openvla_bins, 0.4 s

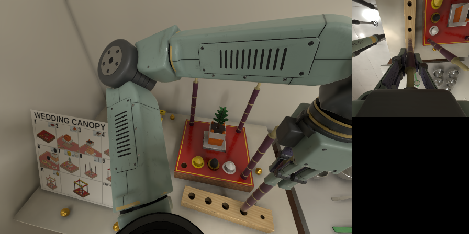R 207 114 308, -1 71 70, 28 -67 69, 18. Base. Head -14 44. Camera 1346, 0 -72 -70

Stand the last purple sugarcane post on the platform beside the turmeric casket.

71 77 137 128 128 128 24 128 128 128 128 128
